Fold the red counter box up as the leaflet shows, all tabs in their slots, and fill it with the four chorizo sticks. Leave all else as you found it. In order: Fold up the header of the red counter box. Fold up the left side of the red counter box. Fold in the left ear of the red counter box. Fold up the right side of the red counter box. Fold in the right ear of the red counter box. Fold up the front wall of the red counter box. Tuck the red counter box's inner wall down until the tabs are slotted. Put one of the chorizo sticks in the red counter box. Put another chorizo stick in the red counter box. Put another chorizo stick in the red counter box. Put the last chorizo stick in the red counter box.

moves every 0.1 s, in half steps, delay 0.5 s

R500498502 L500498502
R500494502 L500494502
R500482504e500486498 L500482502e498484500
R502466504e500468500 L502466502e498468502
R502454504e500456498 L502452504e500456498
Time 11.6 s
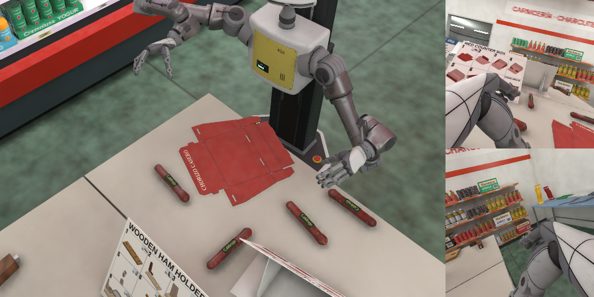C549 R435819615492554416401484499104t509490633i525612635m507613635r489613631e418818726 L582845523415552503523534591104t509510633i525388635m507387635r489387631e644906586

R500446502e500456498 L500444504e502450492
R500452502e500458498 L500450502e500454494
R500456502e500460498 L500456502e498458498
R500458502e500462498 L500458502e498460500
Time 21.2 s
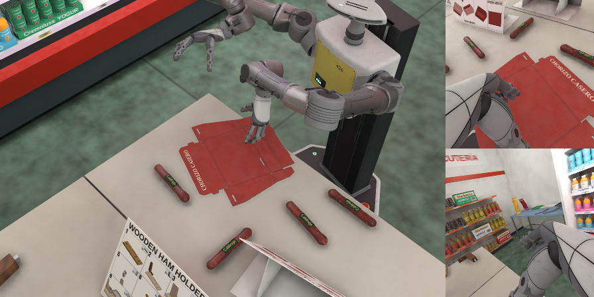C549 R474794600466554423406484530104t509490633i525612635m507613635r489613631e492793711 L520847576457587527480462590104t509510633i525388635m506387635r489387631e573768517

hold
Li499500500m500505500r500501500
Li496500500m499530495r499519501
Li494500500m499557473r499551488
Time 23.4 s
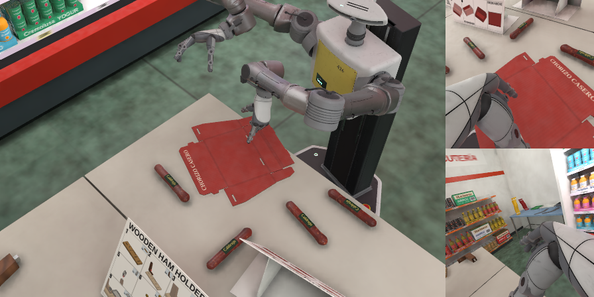C549 R474794601466554423406484530090t509490633i521612635m506579628r488590631e492793711 L519847576458587526480462590074t509510633i517388634m507453580r489456571e573767517

Rr500501495
hold
Rm500500499
hold
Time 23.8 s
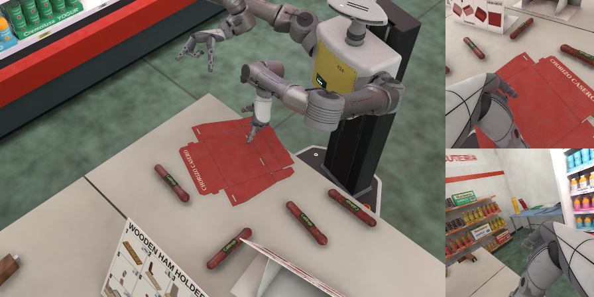C549 R474794601466554423406484530071t509490633i517608636m507547585r489543576e492793711 L519847576458587526480462590074t509510633i517388634m507453580r489456571e573767517

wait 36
R499518478510492492500t500503501i499502500 L506520502t500497501i499503501
R495540454522486481500t501506501i500499500 L508546502t501494501i500509502
R488558434531478473500t502509501i500495500 L508568502t502491500i500512501
R486572420537472471500t502510500i500491500 L510578502t502490500i500513500
R488576416541468471500t502509500i500490500 L508568502500498502500t502490499i500510498
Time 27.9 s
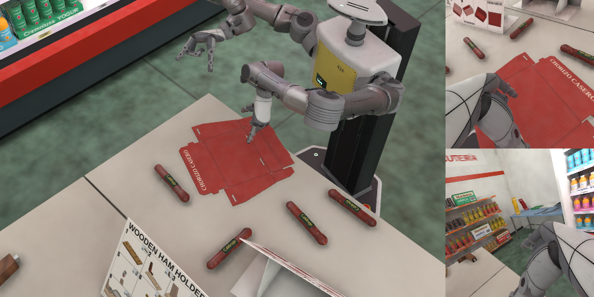C549 R474794601466554423406484530072t509490633i517608636m507547580r489544571e492793711 L519847576458587526480462590074t509510633i517388634m507453580r489456571e573767517

R490576416545466473500t502509498i500490497 L506548500t502490498i500509495
R490580418545464479500t502510495i500490494 L506524500500500500500t502490495i500509492
R492584420542464483500t503510492i500490491 Lt502490492i500510490
R492592428538466485500t503510490i500490491 Lt503490491i500504495
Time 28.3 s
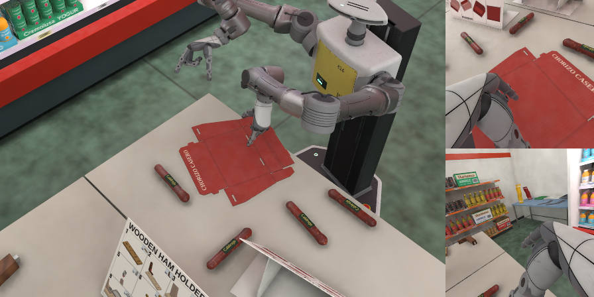C549 R473803592481568430402492519064t510496634i516606636m507547580r489544571e489796703 L520857577458587526480463590063t510504634i516397636m507453580r489456571e569773517

R492596434536470489500t501504495i500496495 Lt501496495i500504496
R494600438534470493500t501503496i500496497 Lt501498497
R496602438534470495500
R496604442532470495500t500502498 Lt500498499
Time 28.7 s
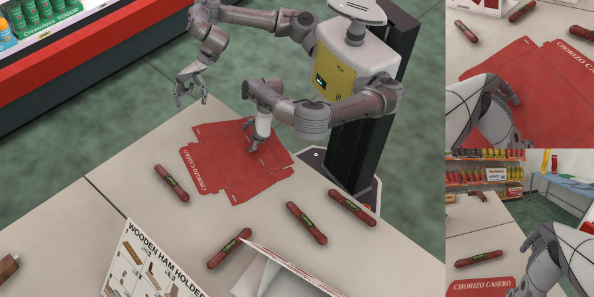C549 R470824573515590460401513491042t512511631i516590631m507547580r489544571e483801676 L521868577457586526479463590040t512489630i516413629m507453580r489456571e566780518

R497600448528472497500t500501501 Lt500500502i500501500
R497584470516484500500t500502502i501496499m500500499r500500499 L502498502t500496501i501506499m500500498r500500499
R500560490506494502500t500501500i500501500m500499500r500499500 Lt500499499i500500501m500500501r500501500
R502532500i500501500r500500501 Lt500496498i500503499m500500499r500500499
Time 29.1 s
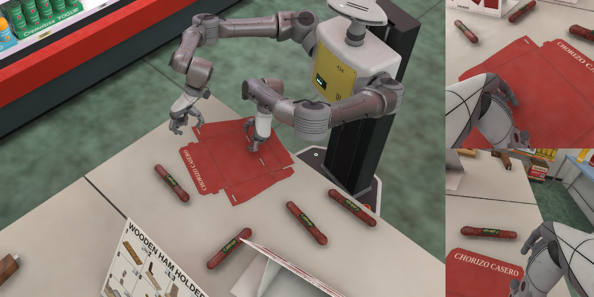C549 R469843561529595488407525475032t514517624i516583624m507547580r489544571e484805660 L521868577457587526479463590031t514482624i516418624m507453580r489456571e566779518

Rr500500501 Lt500500499i499497501m500500501r500500501
R502498500498500502500 Li500498500
Rm500501500 Lt500501500
hold
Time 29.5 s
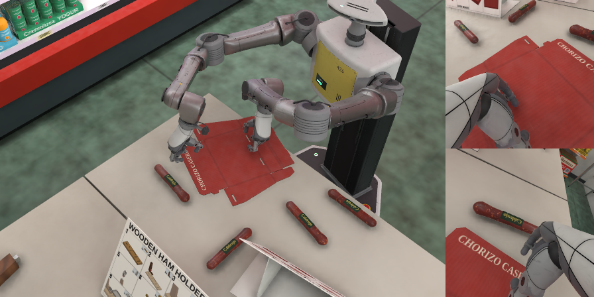C549 R468865552533594513414535464029t514519623i517580623m507547580r489544571e489812641 L521868576457587526479462590029t514481624i517420623m507453580r489456571e565779518

R502498502
Re502510498 L500498502
hold
hold
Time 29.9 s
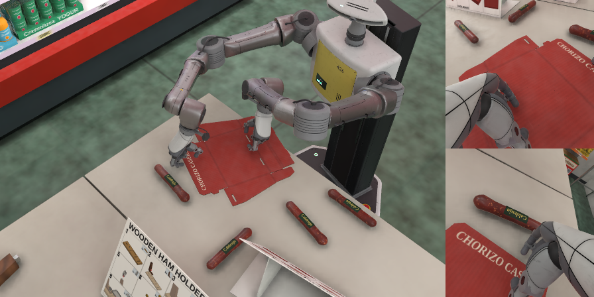C549 R468869552532594514414534463028t515520622i517581623m507546580r489543572e489814641 L521868577457587526479462590027t515479623i517420623m507453580r489456571e565779518

hold
L500512502
R502500502 L500526502
R502510502 L500530500
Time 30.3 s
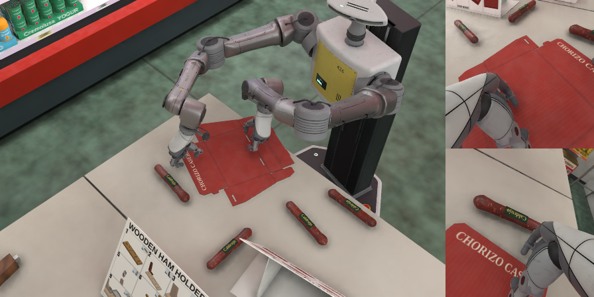C549 R468869552531594513413534463028t515520622i517581623m507547580r489543572e489815641 L521868577457587526479462590027t515479622i517419623m507453580r489456572e565780518

R504518504 L502524500
R506518504 L502522502i499497502
R506514504 L500522504i498494504
Li497492505
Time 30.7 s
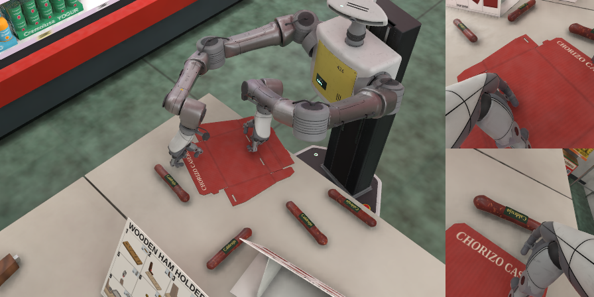C549 R468869552531594513413534463028t515520622i517581623m507547580r489543572e489815641 L521870577457586526479462590027t515479622i517419623m507453580r489456572e565780519

R502502502 Li497490506
Li496488506
Ri499501501 Li496486506
R502502502 Li496485507
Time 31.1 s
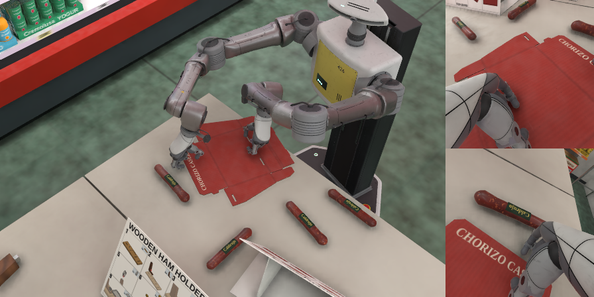C549 R469872552531594514413534463028t515520622i517581623m507547580r489543572e489817641 L521873576457587524479464591024t515479622i518425620m507453580r489456572e564783519

R510500504i499502502 Li495483507
R518498506 Li495482507
R520500509 Li495481506
R522502509 Li495480506
R518506510
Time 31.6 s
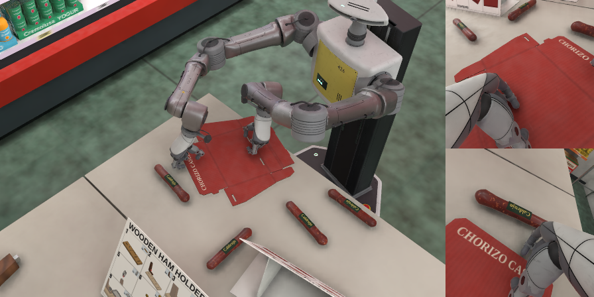C549 R469872552531594513413534463028t515520622i517580623m507547580r489543572e489817642 L521873576457587524479465591024t515480622i518425620m507453580r489456572e563783520

Ri501492500 Li495479505
Ri501488500 Li495478505
Ri501486500
R508508504i501485499 Li495477505
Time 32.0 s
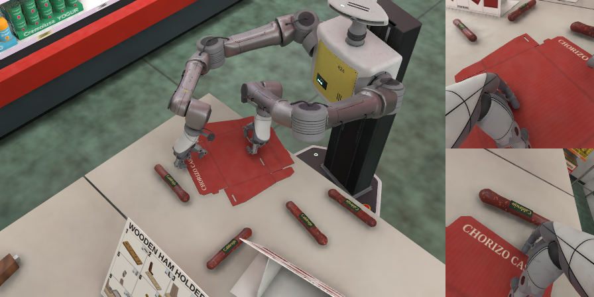C549 R473871553530595513413533463032t515520622i516589624m507547580r489543572e488817644 L521872576457587523479465591025t515480622i517424621m507453580r489456572e563782520

R508500506i501483499 L500522506
R510492506i502482498 L500520506i495476504
R510480506i502480497 L500520504i495476504
R512466504i503478496 Li495476504
R518458506i503477495 Li495476504
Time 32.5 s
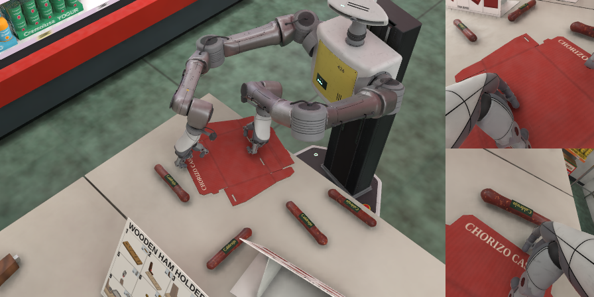C549 R473871553530595512413532463033t515520622i516590624m507547580r489543572e488817644 L521872576457587523479465591025t515480622i517424622m507453580r489456572e563782520

R522456505i503476495
R526456507i504475494
R526458507i504474493 Li495476504
R508472500504498492500i504475493
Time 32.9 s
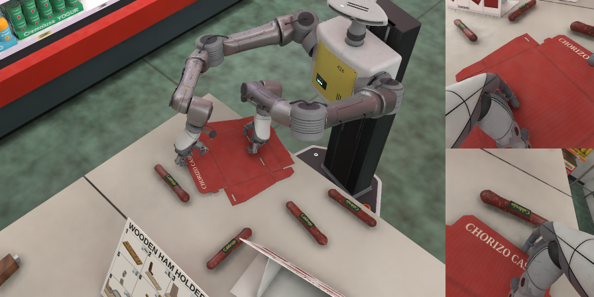C549 R473868554530594513413533463033t515520622i515590625m507547580r489543572e488816644 L521872577458588523479465591026t515480622i517422622m507453580r489456572e563782520

R484492488506498488500i503479494
R461530479508500486500i500497499 Li495476503
R453562477506500486500i498513504
R472574487504500488500i497516505
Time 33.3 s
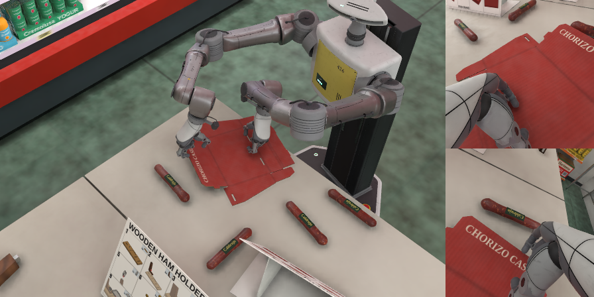C549 R476858555530595512413532463031t515520622i516586624m507547580r489543572e487810645 L521872577458588523478465591026t515480622i517422622m507453580r489456572e563782520

R498564500504500492500t500501500i499502504
R522536509502500496500t501505500i500497502
R536508515500500500500t501506500e493520522
R532480513496502508500t501506500i501496500 Li495475503
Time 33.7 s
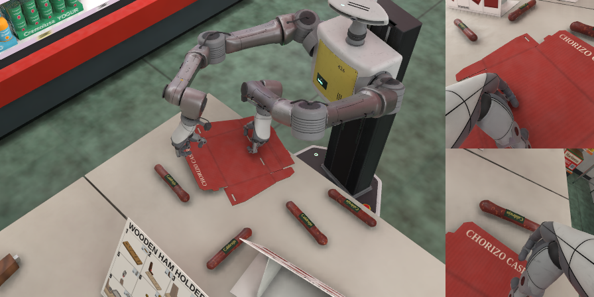C549 R470862552539590517417543464022t515519622i519568620m507547580r489543572e490811638 L521872577458587524479465591026t515480622i517421622m507453580r489456572e563782520

R522464509492502512500t501505500i501494500
R528448511486502514500t501505500i500498499
R542440517480504515500t501505500
R553446523476504515500t501505500
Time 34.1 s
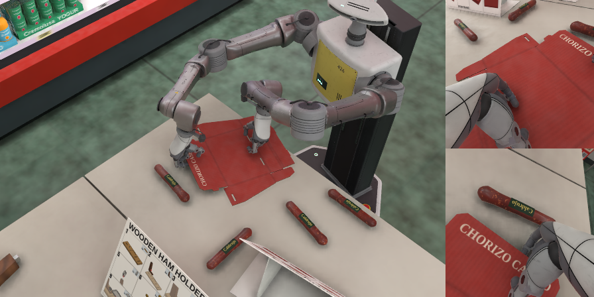C549 R472871554543588519419547465022t515522622i517573624m507547580r489543572e490816637 L521872577458587523479465591026t515480622i517421622m507453580r489456572e563782520

R555460525476504515500t501505500i501495498
R553476525476504515500t501505500i500506500m500500501
R549486523474504515500t501505500
R539498519476504515500t501505500
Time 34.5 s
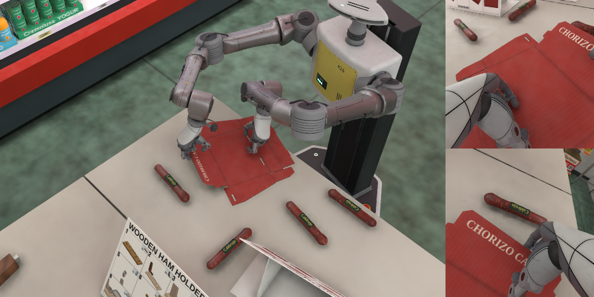C549 R479860556532594507413533463017t516530622i517577626m507547580r489543572e486813649 L521872577458587524479465591026t515480622i517421622m507453580r489456572e563782520

R528504513478502513500t501505500
R514506506488500506500t501505500i500498500
Rt501505500
Rt501505500
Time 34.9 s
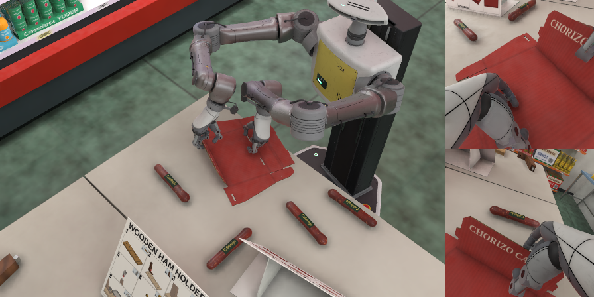C549 R489854560521597491409516461015t517535622i517584627m507547580r489543572e484811659 L521872577458587524479465591026t515480622i517421622m507453580r489456572e563782520

R498508498500502498500t500502500
Rt500504498i500491499m500500499r500500499
Rt501511494i502481496m500500496r500500497
Rt502519490i504472492r500500497
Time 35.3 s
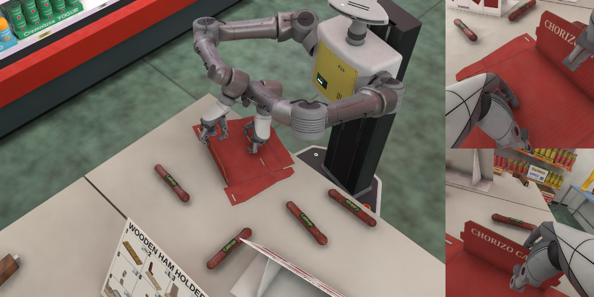C549 R493853562512597478408503460010t518541622i516588627m506547581r489543572e483813666 L521872577458587524479465591027t515480622i517421622m507453580r489456572e563782520

Rt501518491i504472491m500500497r500500497
Rt500512495i503476490m500500497r500500497
R500504498t501511496r500500498
R500498498t500504498i501495498m500500501r500499500
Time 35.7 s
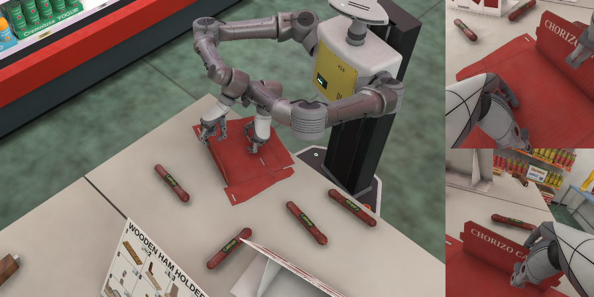C549 R493853562512597477408502461003t519547620i516585627m506547579r489543570e483813666 L521872577458587523479465591027t515480622i517421622m507453580r489456572e563782520

R500494498t500500499i500501501r500500502
R502494502t500499499i500502501
R504496506500502500500
R504504504t500498500i501500499
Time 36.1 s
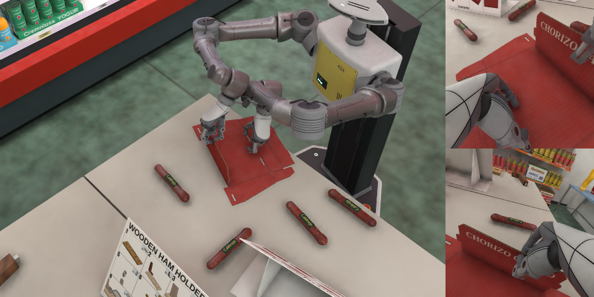C549 R493854562512597477408503461000t521557616i518572624m506547574r489543566e483813666 L521872577458587523479465591027t515480622i517421622m507453580r489456572e563782520

R502510500t499496500i500501499
Rt498488503i500504499m500500501r500500501 Li495476504
Rt496479505i499506498m500500503r500500502
Rt498491506i499499499m500500504r500500504
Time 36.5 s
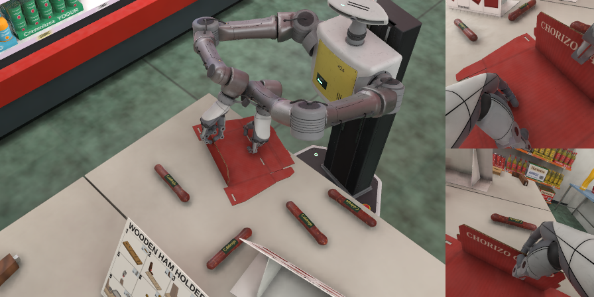C549 R493853563513597477408503461000t521557615i517576625m506547576r489543568e483812666 L521872577458588523479465591027t515480622i517421622m507453580r489456572e563782520

Rt499497504i499500499
Rt500501502i499500500r500500501
Rt500502501
Rt501504500
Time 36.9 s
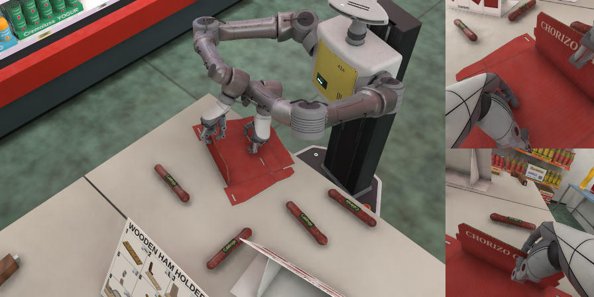C549 R493853563512597477408503462000t520549617i517580624m506547577r489543568e483813667 L521872577458587523479465591027t515480622i517421622m507453580r489456572e563782520

Rt501505500
Rt500505498i501493499m500499499r500500499
Rt501512494i502484496m500500497r500500497
Rt502519490i504477492r500500497
Rt502518490i504478491m500500497r500500497 Li495476504
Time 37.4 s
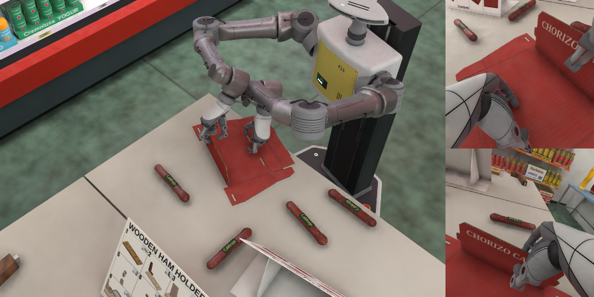C549 R493853563512597477408503462006t518542622i516581623m506548580r489543571e483812667 L521872577458587523479465591027t515480622i517421622m507453580r489456572e563782520

Rt501515494i503482493m500500497r500500497
Rt501514494m500500497r500500497
Rt501514493m501500497r500500497
Rt501515492i504480491m501500497r500501497
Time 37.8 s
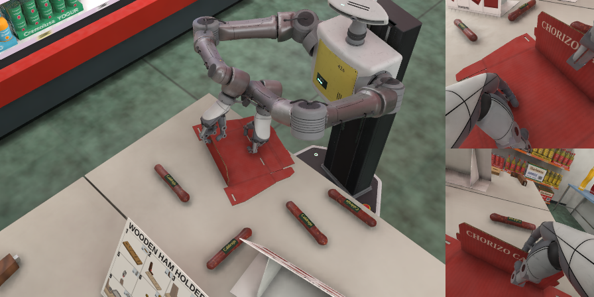C549 R493854563512597477408503462000t520552619i518574622m506547578r489543569e483813667 L521872577458588523479465591026t515480622i517421622m507453580r489456572e563782520

Rt501516492m500500497r500501497
Rt501516492m500500497r500501497
Rt501515491m500500497r500501498
Rt501515491i503479490m500501497r500501498
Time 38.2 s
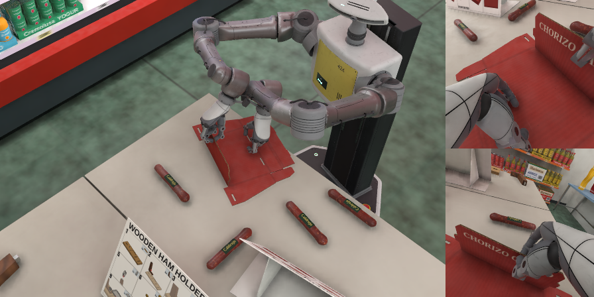C549 R493854563512597477408503462000t521556618i518571622m506547574r489543566e483813667 L521872577458588523479465591027t515480622i517421622m507453580r489456572e563782520

Rt501515491r500502499 Le503552474
Rt501515491 Le507594456
Rt501515491 L500522498e509610456
Rt501515491 Li496477503e511614462
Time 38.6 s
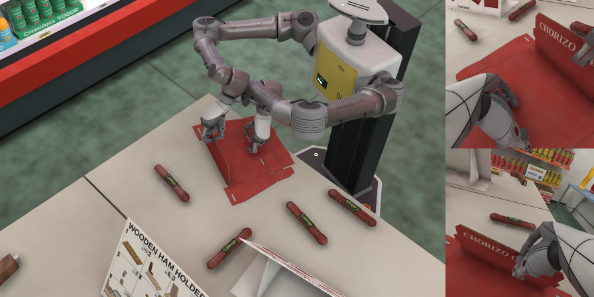C549 R493854564512597477407503462000t521557619i519571622m507547571r489544562e483813667 L521872577458588523479465591027t515480622i517421622m507453580r489456572e563782520

Rt501515491 Le513620468
Rt501515491 Le515620478
Rt501515491 Le520620481
Rt501515491 L500520498i496478503e518592488
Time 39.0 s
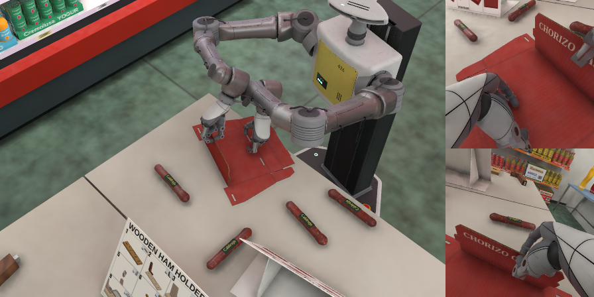C549 R493854564512597477407503462000t521557619i520571622m507548568r489546561e483813667 L521872577458588523479465591027t515480622i517420622m507453580r489456572e563790517

Rt501515491 L500512498e514542488
Rt502515491 L510500490e516496482
Rt502515491 L529484473e527454465
R506506498t502515491 L541476447506502500500i497483502e549420445
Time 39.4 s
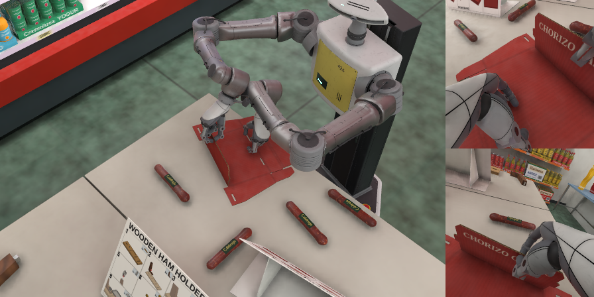C549 R493854563512597477407503462000t521557619i520571622m507548568r489546561e483813667 L521872578458588523479466591027t515480622i517420622m507453580r489456572e565816512

R506510498t502515491 L532476411504500496500i498491501e574422428
R506512498t502515491 L517480384504498494500i500503500e594452421
R506514498 L505488376504498492500i502516499
R504516498 L495492374502496490500i502517498
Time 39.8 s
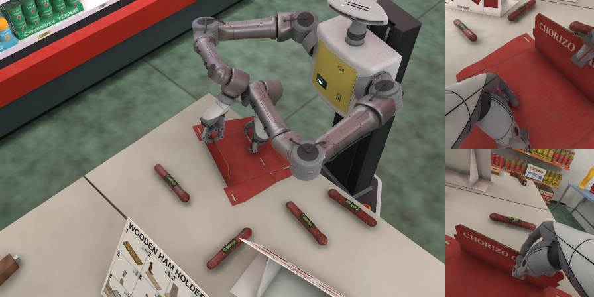C549 R493854563513596477407503462000t521557619i520571622m507548568r489546561e483813667 L521871577458587524479465591029t515480622i516416624m507453580r489456572e566818511

L485496376502496486500i502513498
L471496379503498480500
L453498383505498474500
L447504395505498472500
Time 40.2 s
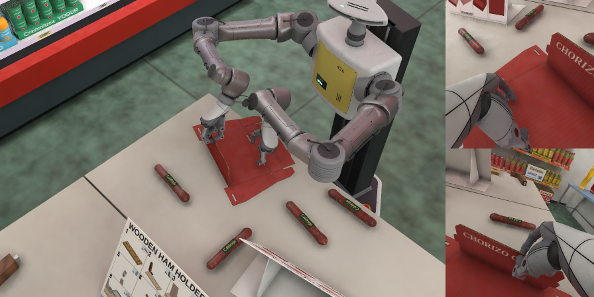C549 R493854563512596477407503462000t521557618i520571622m507548568r489546561e483813667 L527866560459588526478463590036t515479623i514400626m507453580r489456572e580804497

L454512415505498476500
L467520445504500484500
L483526476
L494526500
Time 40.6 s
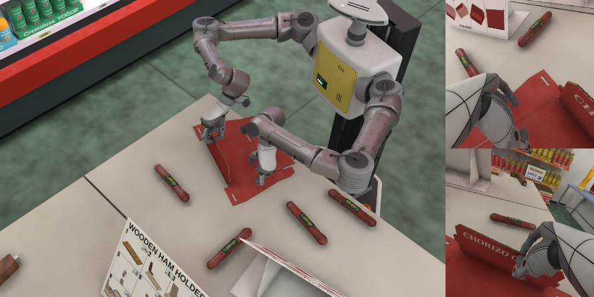C549 R493854563512597477407502462000t521557618i520571622m507548568r489547561e483813667 L524865532469591528472464589028t515480622i516418624m507453580r489456572e596801487

L498520510498498500500
L498512514
L494504518
L493500520
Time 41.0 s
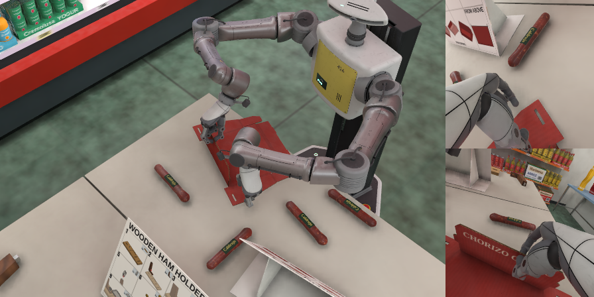C549 R493854563512597477407502462000t521556618i520571622m507548568r489547561e483813667 L515869513487594533465465587028t515480622i516418624m507453580r489456572e592804489

L493500522
L493502520
Li500505500
Li501508500
